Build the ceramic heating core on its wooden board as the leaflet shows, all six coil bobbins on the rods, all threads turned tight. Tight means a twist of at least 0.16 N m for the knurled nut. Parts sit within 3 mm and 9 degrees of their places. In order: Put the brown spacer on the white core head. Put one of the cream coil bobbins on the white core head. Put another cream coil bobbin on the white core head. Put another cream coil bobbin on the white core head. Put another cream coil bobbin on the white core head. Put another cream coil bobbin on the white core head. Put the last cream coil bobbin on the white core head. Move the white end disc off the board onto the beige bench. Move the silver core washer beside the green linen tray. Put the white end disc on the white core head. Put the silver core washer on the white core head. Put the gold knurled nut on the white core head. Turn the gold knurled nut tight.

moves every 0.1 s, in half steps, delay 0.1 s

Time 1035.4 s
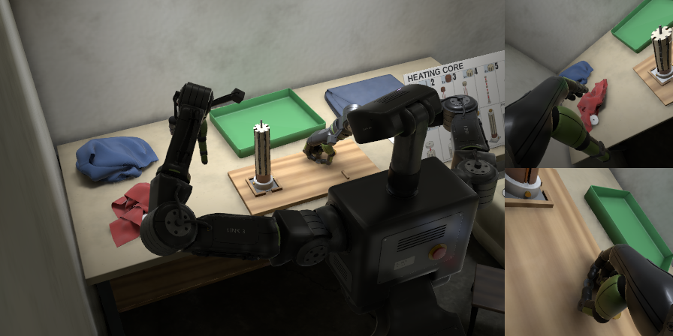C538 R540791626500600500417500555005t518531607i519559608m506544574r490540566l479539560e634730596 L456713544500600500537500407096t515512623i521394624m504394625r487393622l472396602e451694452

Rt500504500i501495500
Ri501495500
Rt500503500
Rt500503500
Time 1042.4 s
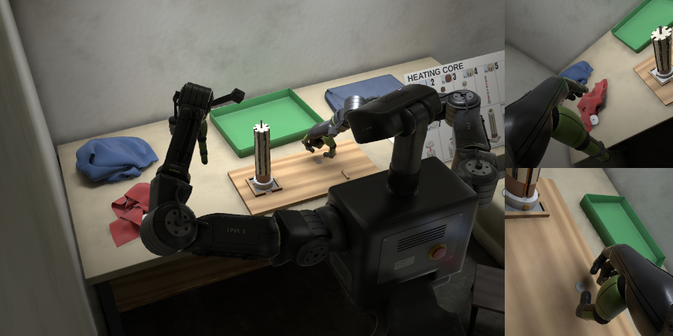C538 R540786625500600500417500555018t517524606i517570608m506544574r490540566l479539559e634727596 L456713544500600500537500407096t515512623i521394624m504394625r487393622l472396602e451694452

R503530500
R501518498
R501506498
hold
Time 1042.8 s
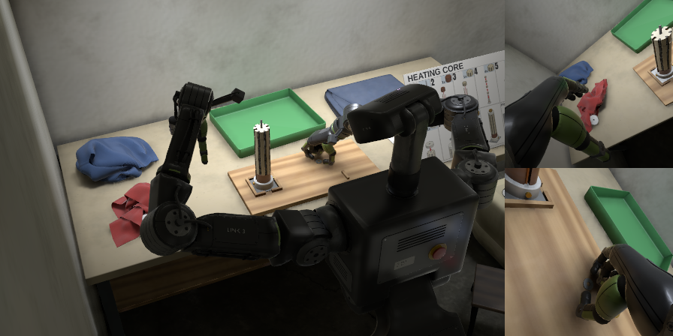C538 R540791625500600500417500555018t517524606i517570608m506544574r490540566l479539559e634730596 L456713544500600500537500407096t515512623i521394624m504394625r487393622l472396602e451694452

hold
Rt500505500i500495500
hold
hold
Ri501495500
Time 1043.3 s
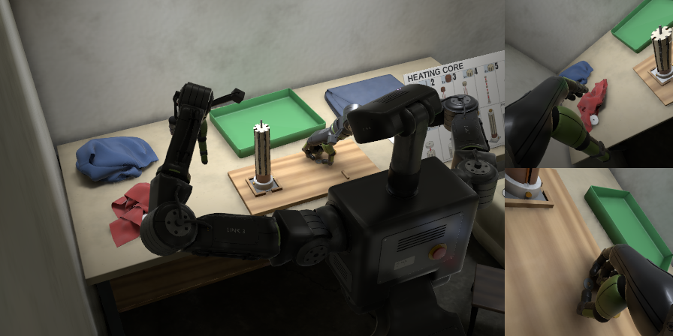C538 R540791625500600500417500555012t517528606i517566608m506544574r490540566l479539559e634730596 L456713544500600500537500407096t515512623i521394624m504394625r487393622l472396602e451694452

Ri501495500
Rt500497500i501495500
Rt500496500i500495500
Ri500495500
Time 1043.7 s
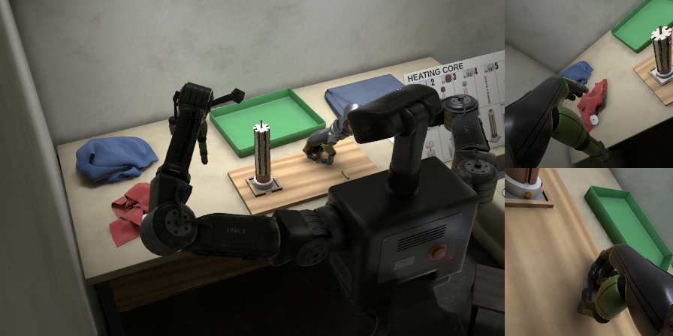C538 R540791625500600500417500555010t517528606i518561608m506544574r490540566l479539559e634730596 L456713544500600500537500407096t515512623i521394624m504394625r487393622l472396602e451694452

Ri500495500
Ri501495500
Ri501495500
Ri501495500
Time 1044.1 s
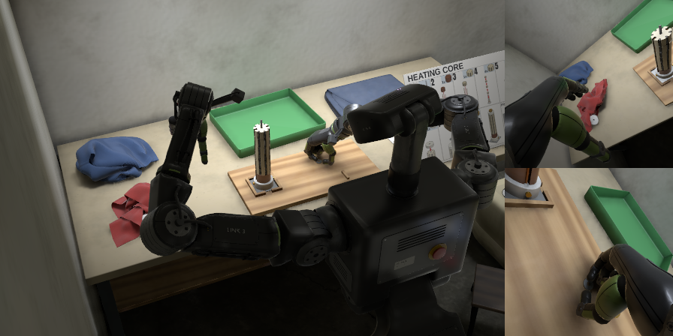C538 R540791625500600500417500555010t517525606i519556608m506544574r490540566l479539559e634730596 L456713544500600500537500407096t515512623i521394624m504394625r487393622l472396602e451694452

Rt500502500i500498499
Rt500505499i500497498m500500498r500500497l500500498
Rt501505500i500498500m500500501r499500500l500500501
Rt501505500i500498500m500500501r500500501l500500501
